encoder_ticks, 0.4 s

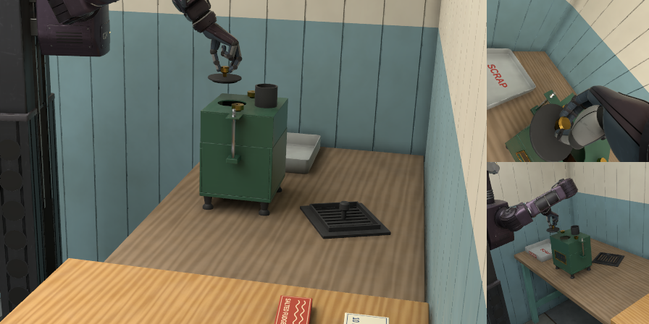R joints 115 32 -117 132 58 -70 103, 434 -41 328, 0 0 -100, 100 10 0, 16, tips 13 25 105, 20 53 105, 6 53 106, -9 36 47, -18 35 43. Torso joints 712. Base. Camera 516 -1966 683, -1 95 -30, 100 2 3
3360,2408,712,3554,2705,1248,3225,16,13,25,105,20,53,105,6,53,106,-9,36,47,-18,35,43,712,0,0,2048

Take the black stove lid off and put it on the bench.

3330,2220,714,3513,2674,1269,3304,1,15,48,96,18,43,101,5,40,100,-9,35,47,-18,35,43,712,0,0,2048
